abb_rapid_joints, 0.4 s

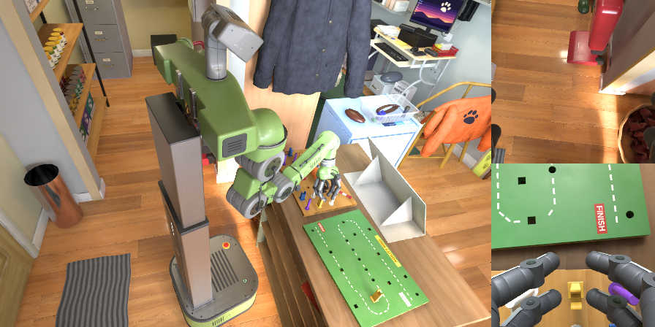R joints -14 -13 71 49 85 159 -53, 471 -196 118, -9 -42 -90, -98 21 0, 21, tips 18 -19 146, 18 19 146, -18 19 146, -18 -19 146. L joints 84 -14 85 67 128 140 -147, 139 680 313, 8 49 -87, 99 -17 0, 126, tips 18 74 147, 18 -74 147, -18 -74 147, -18 74 147. Torso joints 745. Base. Camera -280 -704 1093, 38 61 -70, 88 -47 6
T_ROB_R: MoveAbsJ [-14.4,-13.4,71.5,49.2,85.1,158.8,-52.8], vmax, fine, tool0;
T_ROB_R: g_MoveTo 21.2;
T_ROB_R: Set_thumb [18.4,-18.5,146.2];
T_ROB_R: Set_index [18.4,18.7,146.3];
T_ROB_R: Set_middle [-18.4,19.0,146.2];
T_ROB_R: Set_ring [-18.4,-18.6,146.4];
T_ROB_L: MoveAbsJ [84.2,-14.1,85.3,67.3,128.4,139.6,-146.6], vmax, fine, tool0;
T_ROB_L: g_MoveTo 126.1;
T_ROB_L: Set_thumb [18.4,74.0,146.6];
T_ROB_L: Set_index [18.4,-74.1,146.5];
T_ROB_L: Set_middle [-18.4,-74.1,146.5];
T_ROB_L: Set_ring [-18.4,74.1,146.5];
Set_torso [745.1];
Set_base [0.0,0.0,0.0];

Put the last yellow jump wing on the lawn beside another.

T_ROB_R: MoveAbsJ [-15.3,-11.6,67.1,51.1,87.2,157.4,-50.0], vmax, fine, tool0;
T_ROB_R: g_MoveTo 21.5;
T_ROB_R: Set_thumb [18.4,-19.3,146.2];
T_ROB_R: Set_index [18.4,19.3,146.3];
T_ROB_R: Set_middle [-18.4,19.5,146.3];
T_ROB_R: Set_ring [-18.4,-19.3,146.5];
T_ROB_L: MoveAbsJ [84.3,-14.1,85.3,67.3,128.5,139.6,-146.7], vmax, fine, tool0;
